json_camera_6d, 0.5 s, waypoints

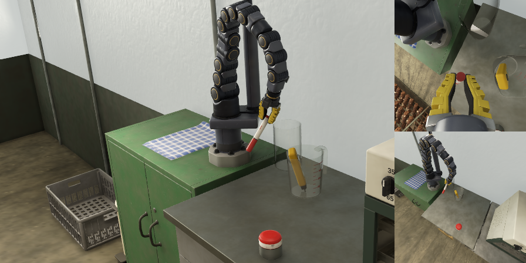R 230 -50 1716, -9 71 70, 80 47 -37, 10. Camera 856, -9 -93 -37
{"arm": {"position": [0.230, -0.050, 1.716], "rotation": [0.588, -0.528, 0.613, 0.804, 0.465, -0.370], "gripper": 0.010}}

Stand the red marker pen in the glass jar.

{"arm": {"position": [0.310, -0.163, 1.830], "rotation": [0.120, -0.785, 0.608, 0.978, -0.013, -0.210], "gripper": 0.005}}
